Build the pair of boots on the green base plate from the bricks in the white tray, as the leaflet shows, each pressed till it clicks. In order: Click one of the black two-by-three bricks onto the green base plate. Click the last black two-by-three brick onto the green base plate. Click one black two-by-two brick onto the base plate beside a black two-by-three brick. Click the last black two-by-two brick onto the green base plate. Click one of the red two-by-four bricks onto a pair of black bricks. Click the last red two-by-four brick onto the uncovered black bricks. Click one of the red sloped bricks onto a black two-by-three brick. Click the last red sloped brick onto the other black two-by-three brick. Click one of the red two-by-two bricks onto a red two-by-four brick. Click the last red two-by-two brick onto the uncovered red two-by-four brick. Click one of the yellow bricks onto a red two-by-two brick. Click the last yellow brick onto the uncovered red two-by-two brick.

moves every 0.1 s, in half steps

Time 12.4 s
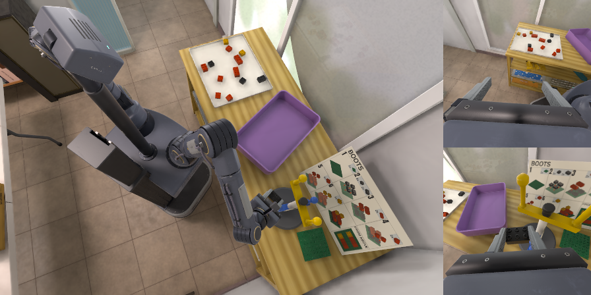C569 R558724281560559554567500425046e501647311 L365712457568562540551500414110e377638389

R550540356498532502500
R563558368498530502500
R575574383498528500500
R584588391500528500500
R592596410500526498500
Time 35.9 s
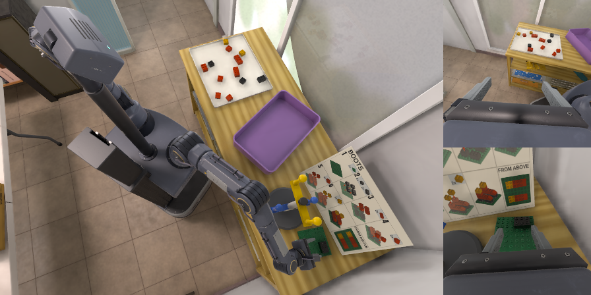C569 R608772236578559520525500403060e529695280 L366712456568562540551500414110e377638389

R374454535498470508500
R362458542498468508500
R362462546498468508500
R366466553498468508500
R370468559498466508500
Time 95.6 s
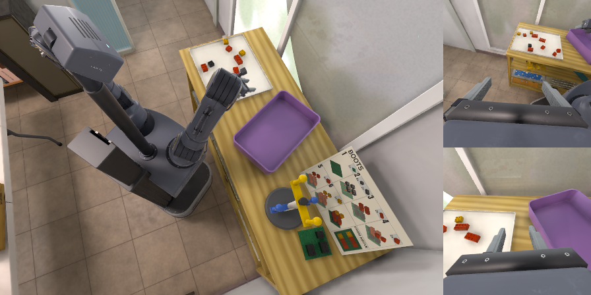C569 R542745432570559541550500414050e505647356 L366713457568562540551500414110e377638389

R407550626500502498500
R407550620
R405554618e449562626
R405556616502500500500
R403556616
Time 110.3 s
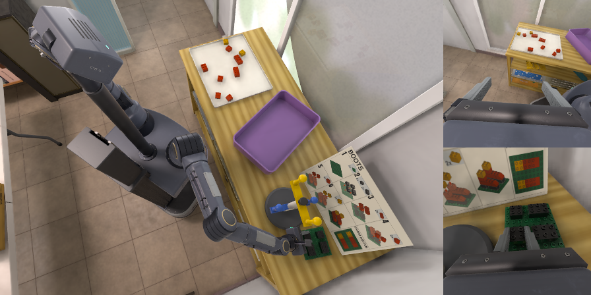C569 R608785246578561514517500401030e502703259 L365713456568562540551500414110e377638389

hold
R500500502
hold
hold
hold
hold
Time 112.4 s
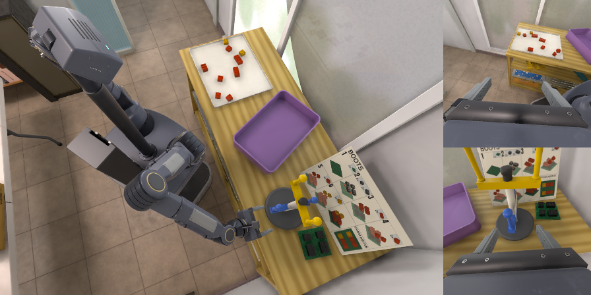C569 R550740268579556524530499405082e449659283 L365712456568562540551500414110e377638389

R498444644502488498500
R526460647502490500500
R544472646500492504500
R556484646498492506500
R562494645498492508500
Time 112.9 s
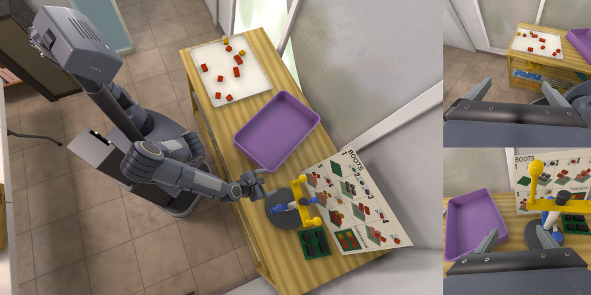C569 R556730305575559530537499407082e451648298 L365712457568562540551500414110e377638389

R564500643498494508500
R564504641498494508500
R560506647498496506500
R550508646498498506500
R536508650498498504500
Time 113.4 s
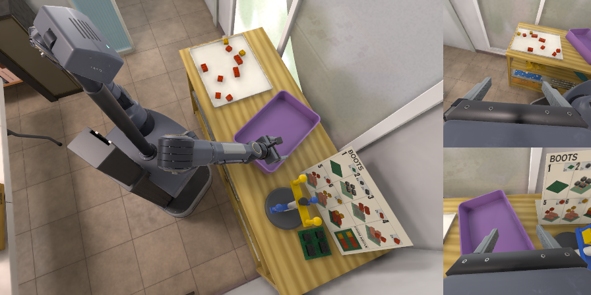C569 R571732342569565531541500409082e474644303 L366712457568562540551500414110e377638389

R524510655498500504500
R506508652
R490510656500504500500
R476510649500506498500
R464512649502506496500
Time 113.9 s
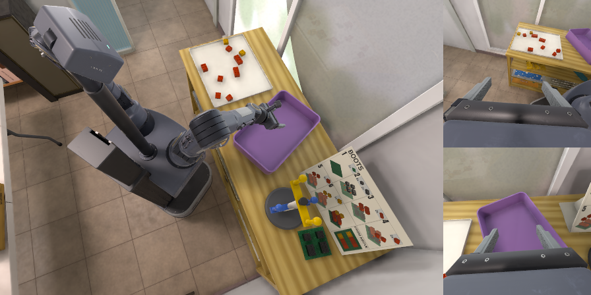C569 R572736381569567529539499408082e496642321 L366712457568562540551500414110e377638389

R456516646502506496500
R452518644502504496500e537514616
R446522644502504496500
R446526640502504494500
R448530638502504494500
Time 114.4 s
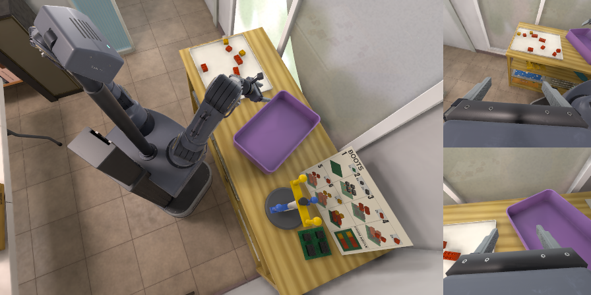C569 R560741419573564526534499406082e504646352 L366713457568562540551500414110e377638389

R450534638502504494500
R452540640502502496500
R456544638502500496500
R462550637502498496500
R465552635502496496500
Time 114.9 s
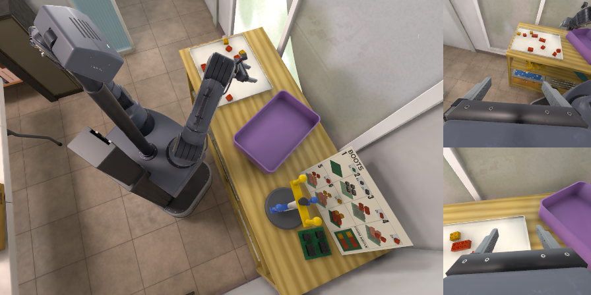C569 R548753455576560525532499405082e501661385 L365713457568562540551500414110e377638389

R464556637502494496500
R465558635504494496500
R465562633504492494500
R461562629502490494500
R461556611502488496500
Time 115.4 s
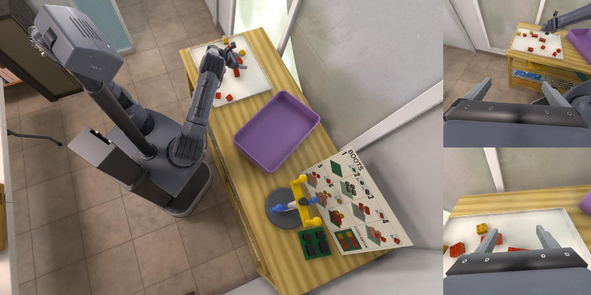C569 R538769490577557530537499407082e494689409 L365713457568562540551500414110e377638389

R462548593502488496500
R473532567504490496500
R480522547502492496500
R493508524
hold
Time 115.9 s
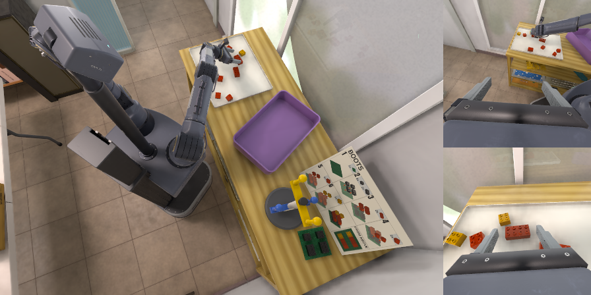C569 R531778506576555535542499409082e488708417 L365713457568562540551500414110e377638389

R502496500502498500500
hold
hold
hold
hold
R502498494
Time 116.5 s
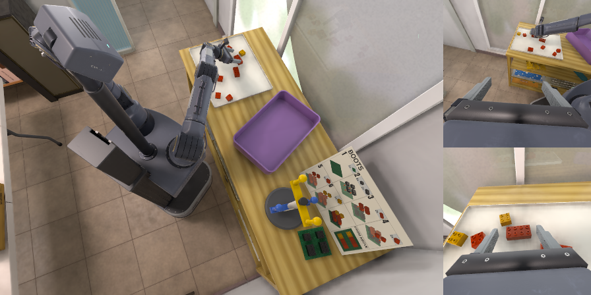C569 R531778507575555536543500410082e488708416 L365713457568562540551500414110e377638389

hold
hold
hold
R514502503500498500500
R526510507502496500500
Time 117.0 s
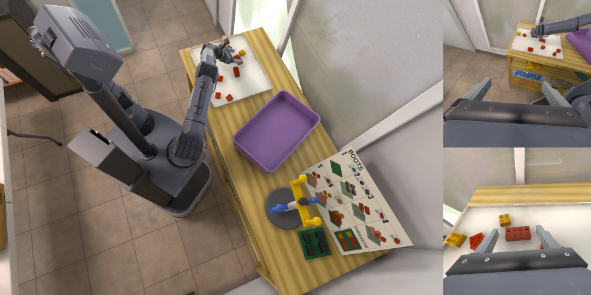C569 R533778507575555537544500410082e489708416 L365713457568562540551500414110e377638389

R528522505502496500500
R516530505
R510530502
R504522500
R502510498
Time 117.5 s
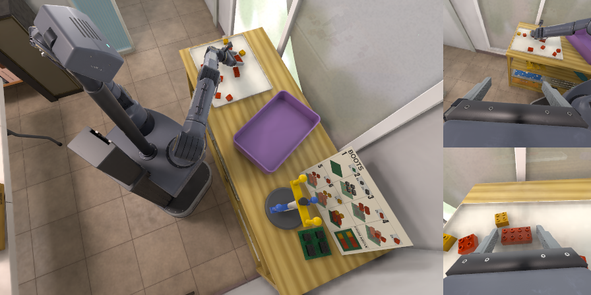C569 R536785508575555538545500411082e490715417 L365713457568562540551500414110e377638389

hold
hold
R500498496500498500460
R500498496500498500460
R500498498500500500460
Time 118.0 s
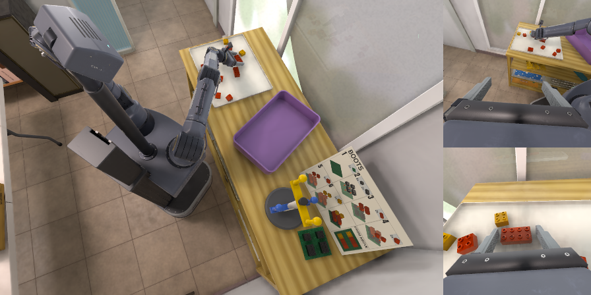C569 R537785508574554539546500411072e490715417 L365713457568562540551500414110e377638389

R500498498500500500460
R500498498500500500460
R500498498500500500490
R500498498500500500490
R500498496500500500490
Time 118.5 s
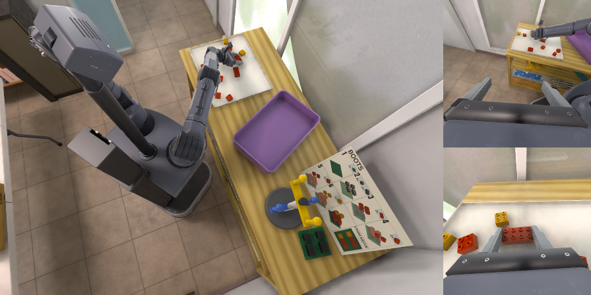C569 R536785508574555538546500411062e490715417 L365713457568562540551500414110e377638389

hold
hold
R500498498
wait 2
R500478498
R498456496
R498438496
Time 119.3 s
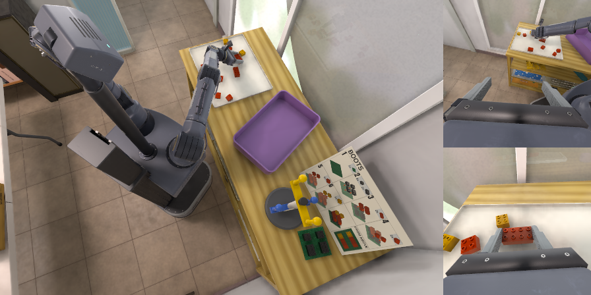C569 R536781508575555538546500411062e491712416 L365713457568562540551500414110e377638389

R498436490
R507436474e507430484
R518434455
R531430423500502502500
R542422396500502504500
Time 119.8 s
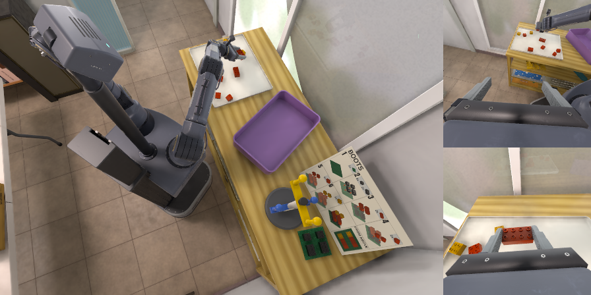C569 R539764499574555538546500411062e494691410 L365713457568562540551500414110e377638389

R551424374498502504500
R553430366
R554440362498500502500
R554446360
R554452354498500502500
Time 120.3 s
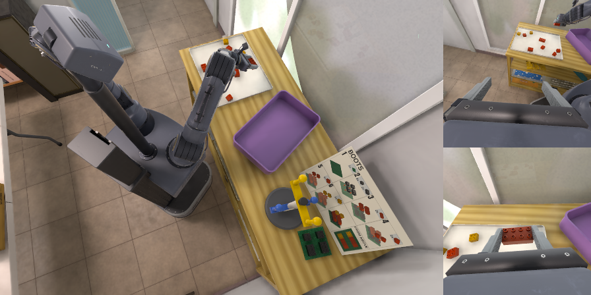C569 R552747466573556538546500411062e503662385 L365713457568562540551500414110e377638389

R552454350498500502500
R548460352498498502500
R544464354498496502500
R542466348
R538466347500498504500
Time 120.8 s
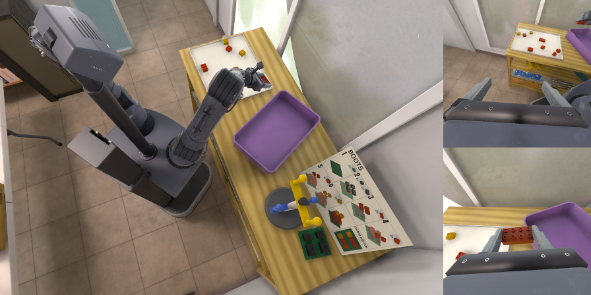C569 R564737428571558539548500412062e506647353 L366713457568562540551500414110e377638389

R534468347498496504500
R528470345
R522472343498496500500
R516474345500496500500
R508476344
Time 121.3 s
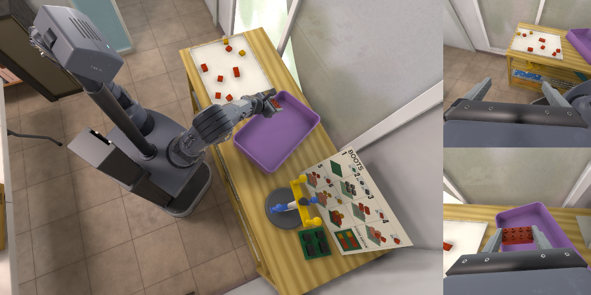C569 R571730389569560541551500414062e495642319 L366713457568562540551500414110e377638389

R502476342
R494476344500500498500
R488478345502500496500
R480478343502502496500
R474478347504504494500
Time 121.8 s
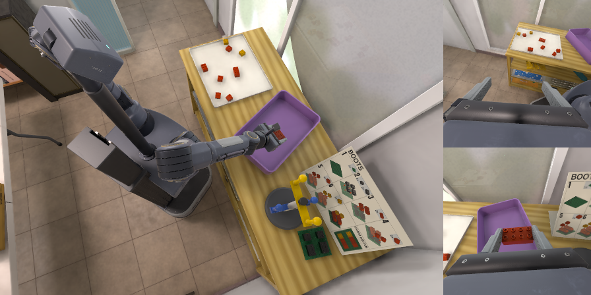C569 R568724349570557543552501414062e469647295 L366712457568562540551500414110e377638389

R470480343502506492500
R470484347504506492500
R472486343504508492500
R474490343504510492500
R478498345502512492500
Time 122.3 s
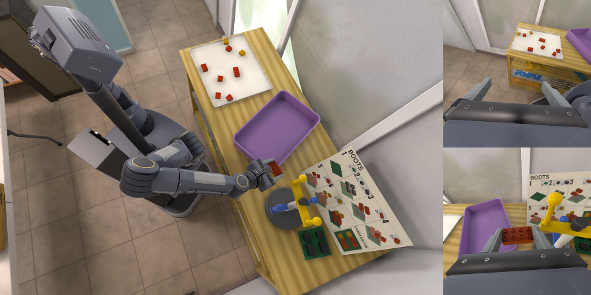C569 R560720309576550541547501412062e445656288 L365712457568562540551500414110e377638389

R484506339502512494500
R498516342502514496500e500536458
R512526340500514498500e518542445
R532542351498514500500
R548554360498516502500
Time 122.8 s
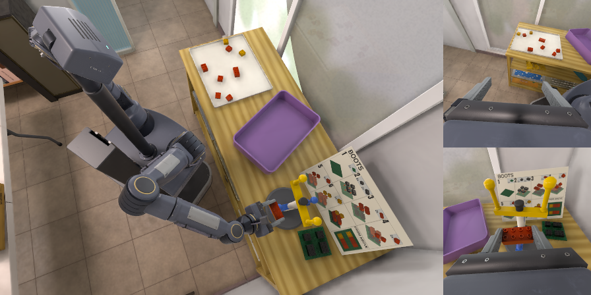C569 R560726268582547533537501407062e446667276 L365712456568562540551500414110e377638389

R567568369498516504500
R581576383498516506500
R596588408496516508500
R607594428496516508500
R614598459496514506500
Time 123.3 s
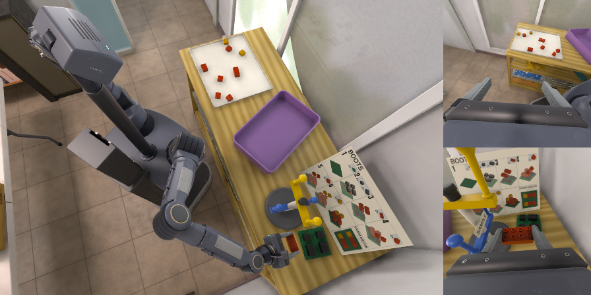C569 R580747240583552522525501403062e469683260 L365712456568562540551500414110e377638389

R613596483498512504500
R600586506498510502500
R585572517498508502500
R563550521498506502500
R543530516498504500500
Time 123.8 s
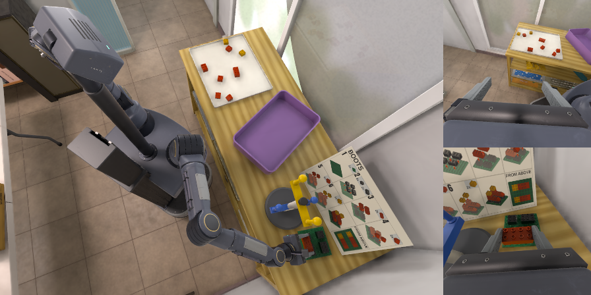C569 R602769240582555516519501402062e490699256 L366712456568562540551500414110e377638389

R522514509
hold
R500496502500502500500
hold
hold
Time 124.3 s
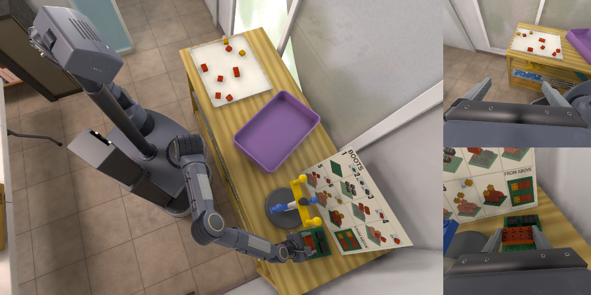C569 R605771241582555514517500401062e492701256 L366712456568562540551500414110e377638389

R500498502
hold
R500498504
R500498506
hold
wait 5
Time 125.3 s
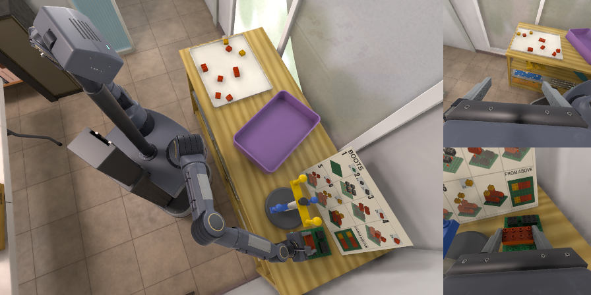C569 R605771242583555514517500401062e492701256 L366712456568562540551500414110e377638389

R516502505
R534506507
R552510512
R562510513
R563510515
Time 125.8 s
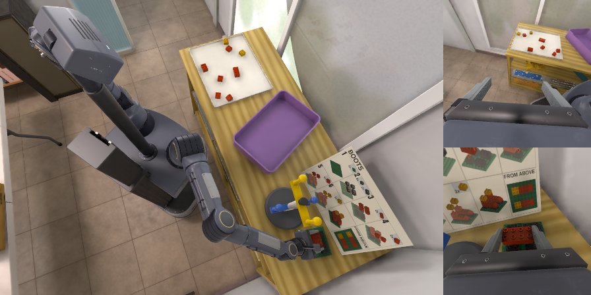C569 R616773244582555515517500402062e501704258 L366712456568562540551500414110e377638389

R558510512
R538514508
R522518505
R508516502
R502508502
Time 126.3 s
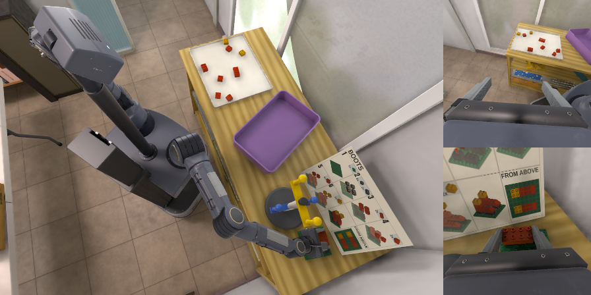C569 R624777245582555514517500401062e510710261 L366712456568562540551500414110e377638389

hold
hold
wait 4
R500500502
hold
R500502502
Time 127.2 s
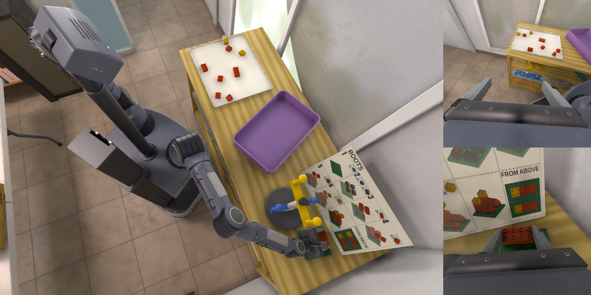C569 R624778245582555514517500401062e510711261 L366712456568562540551500414110e377638389

hold
R498500502
R498500502
R498502502
R500504502
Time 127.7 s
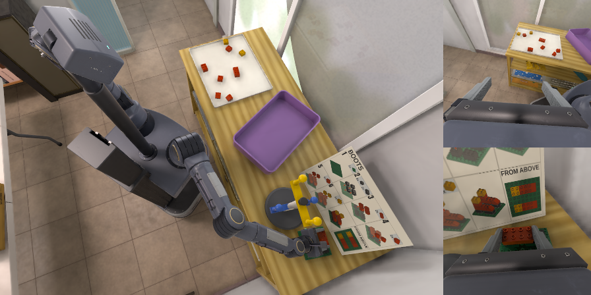C569 R624779245583554514517500401062e510711261 L366712456568562540551500414110e377638389

hold
hold
R498508502
R498514502
R498522500500500504500
R498530502
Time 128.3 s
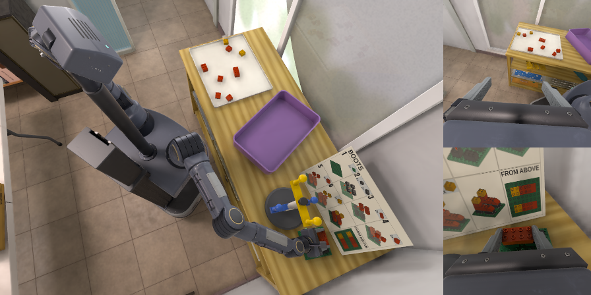C569 R624779245583554514517500401062e510712261 L365713457568562540551500414110e377638389

R498538502500500506500
R498544502
hold
R498546502
hold
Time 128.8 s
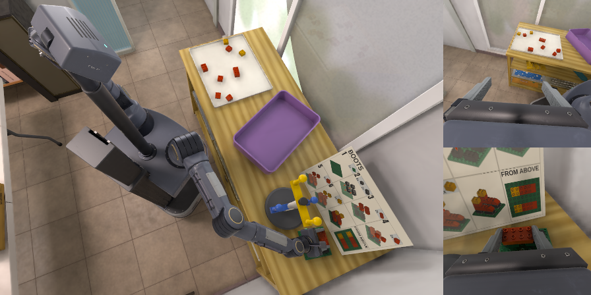C569 R624779245583553514517500401062e510713261 L365713457568561540551500414110e377638389

hold
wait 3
R498524502500500504500
R498506502500498500500
R498502502
hold
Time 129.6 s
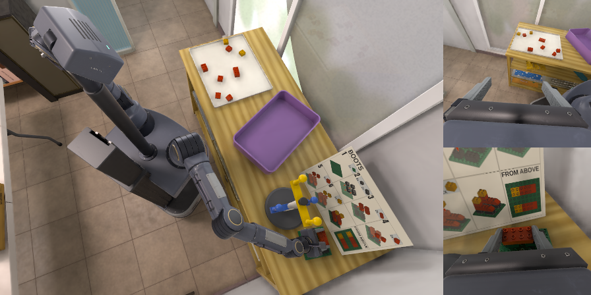C569 R624779245584553515518500402062e509713260 L366712456568562540551500414110e377638389

R500500502
hold
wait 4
R500498502
R500496502
hold
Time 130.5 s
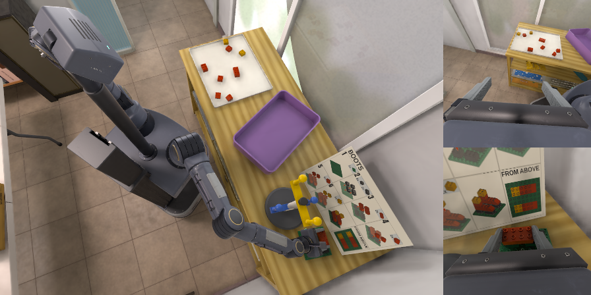C569 R624779245583553515518500402062e509712261 L366712456568562540551500414110e377638389

hold
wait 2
R500500500
R500502500
R498504502
R498504502
